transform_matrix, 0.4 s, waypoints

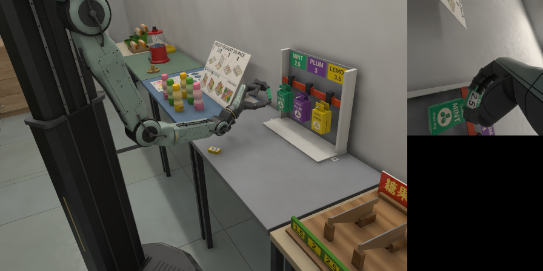R 381 598 170, 81 58 -4, -39 59 71, 42, tips 19 23 149, 31 84 150, 9 84 150, -13 52 67. Base. Camera 807 -652 715, -45 75 -48, 88 47 -10
matrix: -0.436 -0.386 0.813 0.381 0.561 0.589 0.581 0.598 -0.703 0.710 -0.040 0.170; gripper: 0.042; thumb: 0.019 0.023 0.149; index: 0.031 0.084 0.150; middle: 0.009 0.084 0.150; ring: -0.013 0.052 0.067
base: 0.000 0.000 0.000

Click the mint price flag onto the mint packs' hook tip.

matrix: -0.323 -0.583 0.745 0.391 0.424 0.615 0.665 0.595 -0.846 0.531 0.049 0.179; gripper: 0.027; thumb: 0.022 0.054 0.141; index: 0.030 0.069 0.146; middle: 0.008 0.069 0.145
